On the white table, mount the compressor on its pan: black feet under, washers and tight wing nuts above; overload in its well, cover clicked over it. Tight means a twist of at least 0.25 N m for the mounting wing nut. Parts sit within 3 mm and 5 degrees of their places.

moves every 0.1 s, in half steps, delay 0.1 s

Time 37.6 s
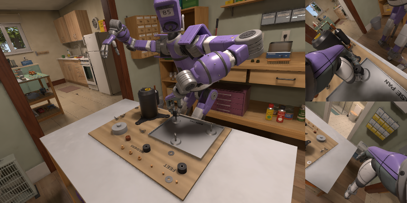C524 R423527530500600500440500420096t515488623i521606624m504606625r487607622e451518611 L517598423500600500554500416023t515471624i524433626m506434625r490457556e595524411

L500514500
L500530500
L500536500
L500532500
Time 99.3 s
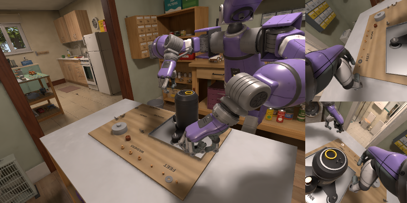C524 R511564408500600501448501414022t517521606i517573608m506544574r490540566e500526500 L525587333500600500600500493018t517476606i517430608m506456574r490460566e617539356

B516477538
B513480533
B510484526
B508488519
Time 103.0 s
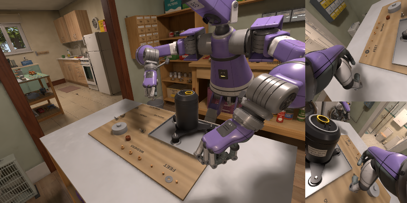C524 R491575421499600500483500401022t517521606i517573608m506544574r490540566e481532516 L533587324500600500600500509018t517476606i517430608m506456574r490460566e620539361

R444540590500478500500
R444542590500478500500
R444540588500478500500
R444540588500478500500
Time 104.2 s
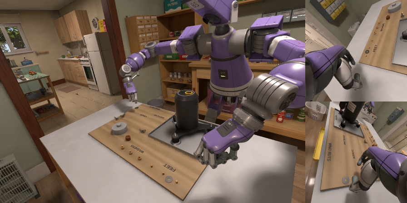C524 R457601477501600499528499404022t517521606i517573608m506544574r490540566e495528549 L533587324500600500600500509018t517476606i517430608m506456574r490460566e620539361

R495524509
hold
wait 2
R500500500
R502504501498500499500
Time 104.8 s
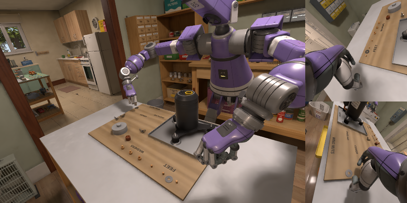C524 R456605479500600500531500405022t517521606i517573608m506544574r490540566e494530547 L533587324500600500600500509018t517476606i517430608m506456574r490460566e620539361

R508516503494500498500
R511530506491500495500
R509538505
R504536501496500499500
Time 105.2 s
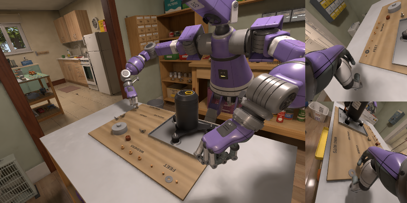C524 R457610480502600496531496405022t517521606i517573608m506544574r490540566e494530547 L533587324500600500600500509018t517476606i517430608m506456574r490460566e620539361

R502522501
hold
hold
hold
hold
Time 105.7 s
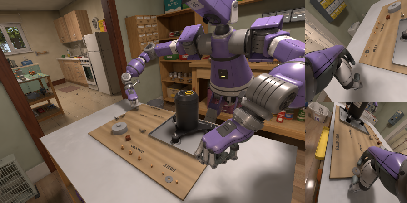C524 R458613480502600495531495405022t517521606i517573608m506544574r490540566e494532546 L533587324500600500600500509018t517476606i517430608m506456574r490460566e620539361

R498502499
hold
R501502498
R501502498
R500504500
Rt500505501i500494500
R500502500t501511501i501489500
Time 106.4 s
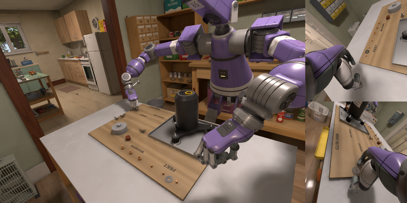C524 R457614480502600495531495405022t517521606i517573608m506544574r490540566e494532546 L533587324500600500600500509018t517476606i517430608m506456574r490460566e620539361

Rt501511500i501489500
Rt501508500i501495500
Rt500498500i500499499
Rt500497499i501497498m500500497r500500498
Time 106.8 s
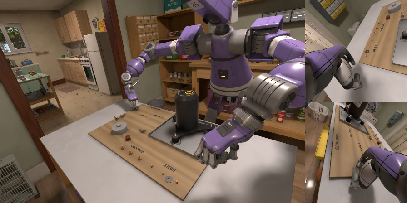C524 R457614480502600495530495405010t517529606i518564609m507544574r490540566e494532546 L533587324500600500600500509018t517476606i517430608m506456574r490460566e620539361

R503502499i501496498r500500497
Rt501501500i501495499m500500497r500500497
Ri500497499m500500497r500500497
Rt500503499i500497499m500500497r500500497
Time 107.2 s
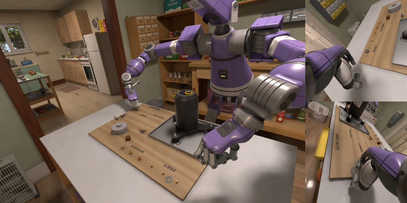C524 R457614480502600495531495405011t517527606i518561607m507544571r490540564e494532546 L533587324500600500600500509018t517476606i517430608m506456574r490460566e620539361

Rt500502499i500496498m500500497r500500497
R501490498m500500497r500500497
R503468497i501495498m500500497r500501497
R519454482500504500500
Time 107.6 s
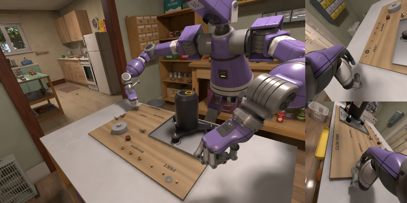C524 R458613480502600495531495405010t517528606i518562608m507544568r490540560e494532547 L532587324500600500600500509018t517476606i517430608m506456574r490460566e620539361

R545460457502506501500
R566470437502508501500m500501499r500501499
R575478427502510501500
R581482423502510501500
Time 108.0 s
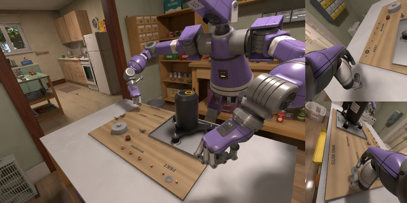C524 R466605472501600496527496404010t517528606i518562608m507544565r490541558e496528549 L533587324500600500600500509018t517476606i517430608m506456574r490460566e620539361

R581484423500510500500
R578484426500510500500
R575486427503510499500
R579486424503510499500
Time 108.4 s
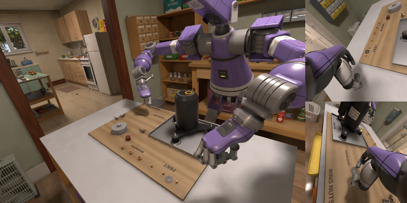C524 R483601456500600497520497402011t517528606i518562608m507545565r490542557e494530547 L533587324500600500600500509018t517476606i517430608m506456574r490460566e620539361

R578484426500512500500
R579484424500512500500e471528440
R579484424502512501500
R576484426502510501500
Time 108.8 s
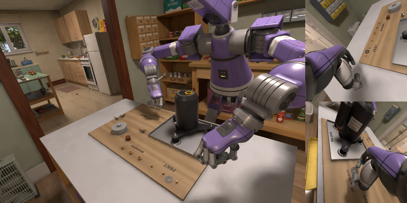C524 R499598440500600498513498401011t517528606i518562608m507545565r490542557e489536537 L533587324500600500600500509018t517476606i517430608m506456574r490460566e620539361

R575486429500510500500
R558496445500508500500
R539514463500506500500
R516520485
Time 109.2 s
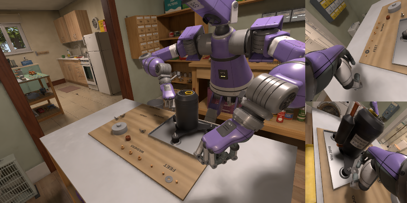C524 R515596425500600499506499400011t517528606i518562608m507545565r490542557e484544519 L533587324500600500600500509018t517476606i517430608m506456574r490460566e620540361

R506514496
hold
hold
hold
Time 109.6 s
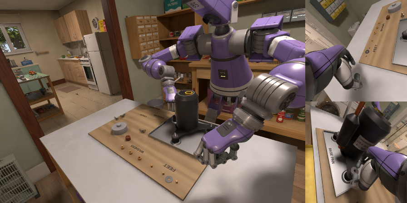C524 R517598423500600499505499400011t517528606i518562608m507545565r490542557e484547516 L533587324500600500600500509018t517476606i517430608m506456574r490460566e620540361

R498502499503500499500
R494504498
R494506498
R498510499
R500512500
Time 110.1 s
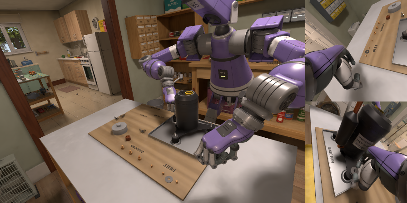C524 R516599423500600501505501400011t517528606i518562608m507545565r490542557e484547516 L533587324500600500600500509018t517476606i517430608m506456574r490460566e620540361

R500512500
R500510500
R500510500
R500512500
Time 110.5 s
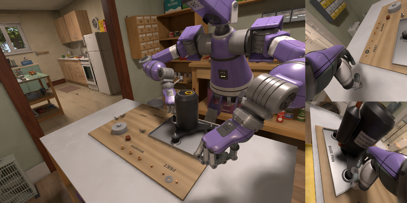C524 R516602423500600501505501400011t517528606i518562608m507545565r490542557e484548516 L533587324500600500600500509018t517476606i517430608m506456574r490460566e620540361

R500512500
R502512501
R502510501
R500508500
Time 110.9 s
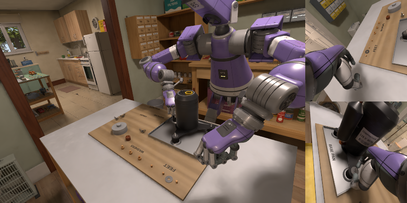C524 R516604423500600501505501400011t517528606i518562608m507545565r490542557e484549516 L533587324500600500600500509018t517476606i517430608m506456574r490460566e620540361

hold
hold
R500500500
hold
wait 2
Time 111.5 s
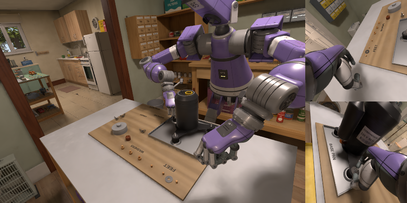C524 R516605423500600501505501400011t517528606i518562608m507545565r490542557e485550516 L533587324500600500600500509018t517476606i517430608m506456574r490460566e620540361

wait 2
Ri501497499
Rt500501500i500499500
Rt500499500i500501500
Rt500498500i500502500
Rt500497500i500503500
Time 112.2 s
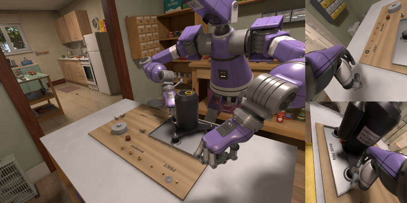C524 R516605423500600501505501400011t517528607i518562608m507545565r490542557e485550516 L533587324500600500600500509018t517476606i517430608m506456574r490460566e620540361

Rt499495500i499507500m500499503r500499503
Rt500497500m500499505r500499505
Rt500499500m500500506r500499506
Rm500500506r500499505
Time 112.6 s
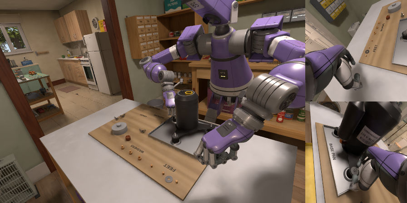C524 R516605423500600501505501400018t517523606i517569608m507544568r490541560e485550516 L533587324500600500600500509018t517476606i517430608m506456574r490460566e620540361

Rr500499504
hold
Rr500500501
Rm500500501
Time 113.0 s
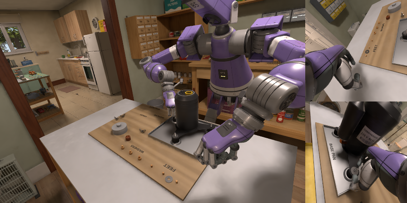C524 R516605423500600501505501400018t517523607i517570608m507544574r490540566e485550516 L533587324500600500600500509018t517476606i517430608m506456574r490460566e620540361

R500494500 L493502502500498500500t500502500i500497500
R500476500 L476510508500490500500
R494458506 L455520513500480500500
R475450523 L433530520500472500500
R456452539 L422536523500468500500
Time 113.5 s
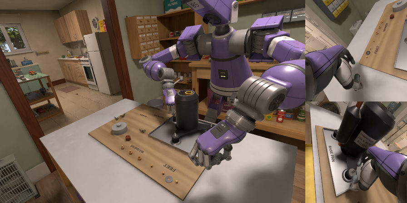C524 R516600423500600501505501400018t517523607i517570608m507544574r490540566e484548516 L528589325500600500599500517021t517478606i517427608m506456574r490460566e617540361

R440458553 L416538525500464500500
R434468559 L416538525497464501500
R436474558 L422536523497466501500
R441476551 L429536521499470502500
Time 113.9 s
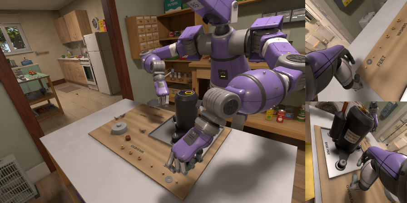C524 R504591434500600500505500400018t517523607i517570608m507544574r490540566e486538530 L511597330500600500591500541022t517478606i517427608m506456574r490460566e602543366

R453482540 L455536513500480500500
R468488529500500500500 L479534505498490499500
R486494514 L494520500
hold
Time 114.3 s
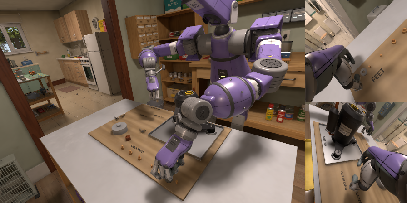C524 R494587443500600500505500400018t517523607i517570608m507544574r490540566e490532540 L500605333500600500584500554022t517478606i517427608m506456574r490460566e590546373

hold
hold
L498518506499500504500e503504499
L497534509498500506500
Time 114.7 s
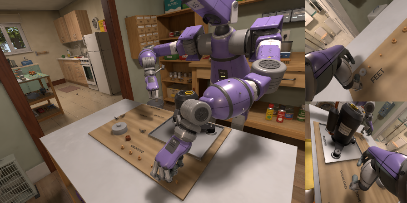C524 R494587443500600500505500400018t517523607i517570608m507544574r490540566e490532541 L500605334500600500584500554022t517478606i517427608m506456574r490460566e590546373

L497540508
L499534504
L499522502
hold
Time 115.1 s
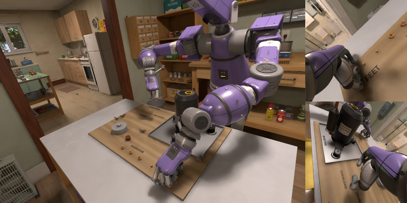C524 R494587443500600500505500400018t517523607i517570608m507544574r490540566e490532541 L499613335498600499584502554022t517478606i517427608m506456574r490460566e590549374

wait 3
L500502500
L500504500
L500504500
L500506500
Lt500498501i500503500
L500504500t501492501i501508501
Lt501489501i501512501
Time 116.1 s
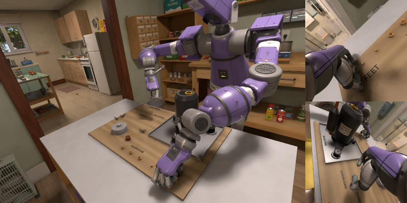C524 R494587443500600500505500400018t517523607i517570608m507544574r490540566e490532541 L499614335497600499584503554021t516478606i517428607m506456574r490460566e589550375

Lt500498500i500501499
Lt500498499i500501498m500500497r500500497
Lt500498498i500501498
Lt500498500m500500497r500500497
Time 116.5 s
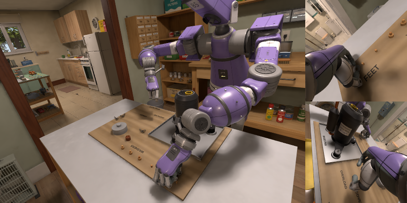C524 R494587443500600500505500400018t517523607i517570608m507544574r490540566e490532541 L499614335498600499584503554011t517471606i518434607m506456573r490460565e589550375

Li500502500m500500497r500500497
Lt501498500i501503500m500500497
L501498498t501497500m500500497r500500497
L502478501498502499500m500500497r500500497
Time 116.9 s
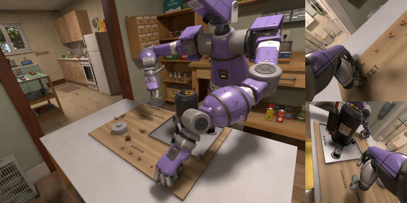C524 R494587443500600500505500400018t517523607i517570608m507544574r490540566e490532541 L499614335498600499584503554009t517470605i518435607m506456569r490460561e589550375

L509456505i500504499m500500497r500499498
L532446524500510500500t500496499m500499498r500499498
L561450543502516501500r500499499
L578454556502522501500
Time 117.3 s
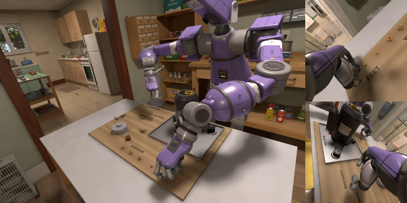C524 R494587443500600500505500400018t517523607i517570608m507544574r490540566e490532541 L502607337498600498586503552009t518470606i518436608m506456565r490459558e595547370

L582458562501524498500e603478463
L582462562501524496500e592476474
L582462562503522497500e590478482
L582466566503522499500e588480487
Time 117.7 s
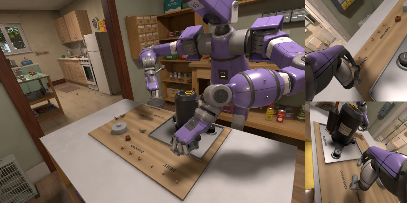C524 R494587443500600500505500400018t517523607i517570608m507544574r490540566e490532541 L519597349498600498593503537010t517470607i518436608m506455565r490458558e617543362

L580472572503524499500
L574480576503524497500
L571490581501522496500
R498500499 L563502589501518498500
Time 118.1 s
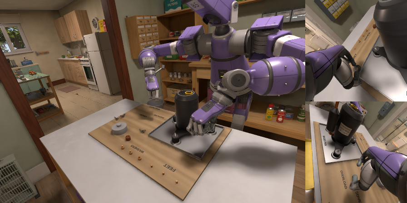C524 R494587443500600500505500400018t517523607i517570608m507544574r490540566e490532541 L535591364498600499598502522010t517470607i518436608m506455565r490458558e635540360

L559512594501516498500e542500507
L554516592503516497500
L545520582503514497500
L531528556501510498500
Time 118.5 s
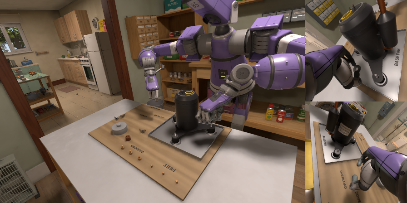C524 R494587443500600500505500400018t517523607i517570608m507544574r490540566e490532541 L548593383499600499600501509010t517470607i518436608m506455565r490458558e644540362

L516532531r500499500
L507522511t500497499
L501508503t500498499i501503499m500500501r500500501
Lm500501502r500501502
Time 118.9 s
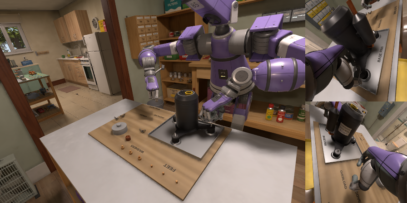C524 R494587443500600500505500400018t517523607i517570608m507544574r490540566e490532541 L553598391500600499600500505010t517470607i518436608m506455565r490458558e646543363

Li500502499
L500500500502502501500m500500502
L498502499
L497506497503500499500
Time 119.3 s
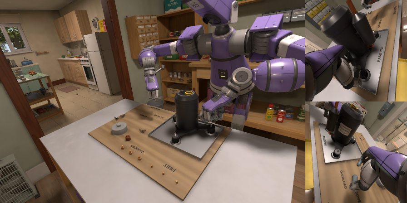C524 R494587443500600500505500400018t517523607i517570608m507544574r490540566e490532541 L552598391500600500600500504009t517470607i518436608m506456567r490459559e646543363

L499510497
L500512500
L500512500
L500510500
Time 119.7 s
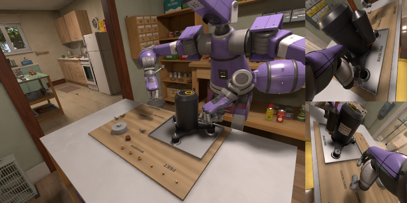C524 R494587443500600500505500400018t517523607i517570608m507544574r490540566e490532541 L552600391500600501600500504009t517470607i518436608m506456568r490459559e646544363

L500510500
L500512500
L500500500
hold
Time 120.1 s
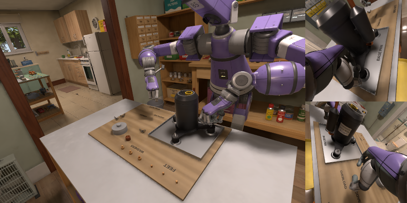C524 R494587443500600500505500400018t517523607i517570608m507544574r490540566e490532541 L552602391500600501600500504010t517470606i518436607m506456568r490459559e646545363

hold
L500500500
hold
hold
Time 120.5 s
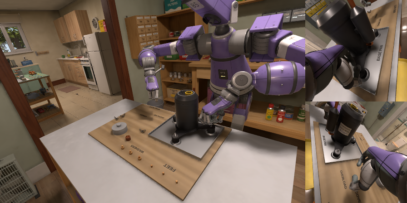C524 R494587443500600500505500400018t517523607i517570608m507544574r490540566e490532541 L552601391500600501600500504009t517470606i518436607m506456568r490459559e646545363

L500496500
L500492500
hold
hold
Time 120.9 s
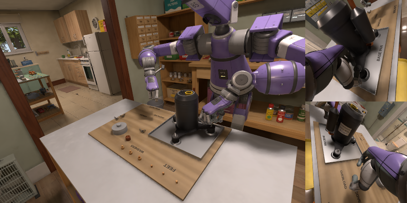C524 R494587443500600500505500400018t517523607i517570608m507544574r490540566e490532541 L552601391500600501600500504009t517470606i518436607m506456568r490459559e646544363

Lr500500501
Lt500499500i500501500
Lt500499501i500502501m500501507r500501506
L501502498t500499500i500501500m500501506
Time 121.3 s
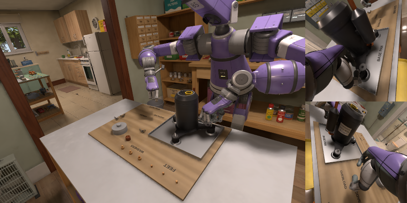C524 R494587443500600500505500400018t517523607i517570608m507544574r490540566e490532541 L552600391500600501600500504006t517468606i518438607m506456568r490459560e646544363

L501504496498500499500t500501500i500500501m500500505
Lt500499500i500501500
Lt501497499i501504499m500500498r500500499
Lt500502501i500499500m500500501r500500501
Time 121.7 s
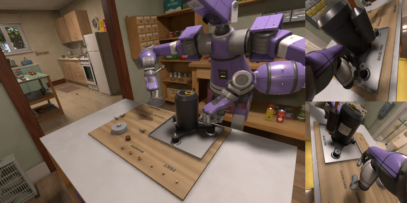C524 R494587443500600500505500400018t517523607i517570608m507544574r490540566e490532541 L552601390500600500600500504005t517468606i518438608m506457574r490460565e646544363

L499494502500492500500t500508501i499492500m500500501r500500501
L499488504500480500500t499509501i499493500
L497488508500470500500t500505500i499495500
L497492509500466500500t499506500i499494500
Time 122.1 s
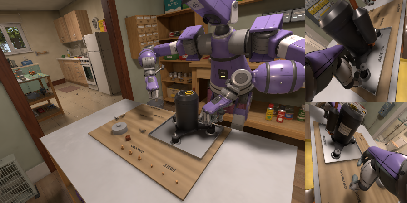C524 R494587443500600500505500400018t517523607i517570608m507544574r490540566e490532541 L552600390500600500599500511013t517473607i518434608m506457574r490460566e646545363

L497498508500464500500
L497498508500462500500
L497498508500462500500
L497498508499462502500
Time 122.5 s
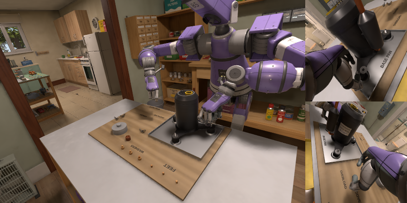C524 R494587443500600500505500400018t517523607i517570608m507544574r490540566e490532541 L552599392500600500593500536021t516479607i517428608m506457574r490460566e641549364

L497500508499464502500e463518503
L497500509500466500500e456516503
L498500506498476499500
L499500502
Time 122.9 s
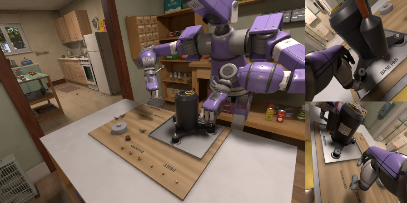C524 R494587443500600500505500400018t517523607i517570608m507544574r490540566e490532541 L551598394499600500580500560022t516479607i517428608m506457574r490460566e633553364

L500500500501498498500
hold
L500500500500500500500
hold
